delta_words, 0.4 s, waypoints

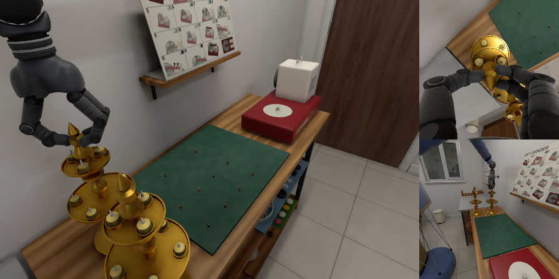R -292 264 390, 0 100 0, 98 0 21, 18, tips 0 -21 158, 15 19 160, -15 20 160. Base. Camera 1373, -3 57 82, 100 5 0

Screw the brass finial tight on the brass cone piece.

R down 1 cw 47 close 15t500504498i500497499m500495498 B500500500
